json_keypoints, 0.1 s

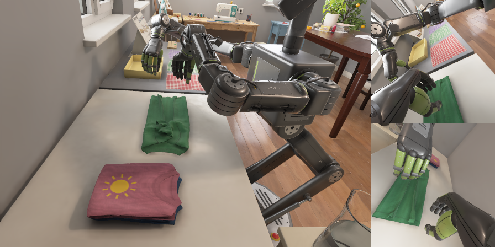R 486 -274 141, 0 0 -100, 45 89 0, 34, tips 15 22 124, 21 71 125, 4 72 125, -13 72 121, -28 74 109. L 376 -140 152, 0 0 -100, -8 100 0, 34, tips 15 -22 124, 21 -71 125, 4 -71 125, -13 -72 122, -27 -74 109. Base. Camera 607 760 495, -23 -82 -52, -97 22 7
{"right": {"points": [486.8, -274.9, 260.8, 474.4, -298.5, 140.7, 498.6, -250.1, 140.8], "thumb": [15.0, 22.4, 124.2], "index": [21.0, 71.2, 125.3], "middle": [4.2, 71.9, 124.8], "ring": [-12.9, 71.7, 121.3], "little": [-27.9, 74.3, 109.4]}, "left": {"points": [376.3, -140.5, 271.6, 374.3, -113.0, 151.7, 378.4, -167.2, 151.5], "thumb": [15.1, -22.1, 124.5], "index": [21.2, -71.5, 125.2], "middle": [4.2, -71.5, 125.1], "ring": [-12.5, -72.1, 121.8], "little": [-27.3, -74.2, 109.5]}, "base": [0.0, 0.0, 0.000]}

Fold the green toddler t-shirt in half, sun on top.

{"right": {"points": [486.4, -272.3, 256.5, 474.4, -297.0, 136.5, 498.2, -248.3, 136.4], "thumb": [15.1, 22.2, 124.3], "index": [20.9, 70.6, 125.9], "little": [-27.9, 74.5, 109.4]}, "left": {"points": [375.2, -144.4, 268.6, 373.3, -116.9, 148.6, 377.4, -171.3, 148.5], "thumb": [15.2, -21.9, 124.5], "index": [21.2, -71.9, 125.1], "little": [-27.0, -73.9, 109.5]}, "base": [0.0, 0.1, 0.000]}
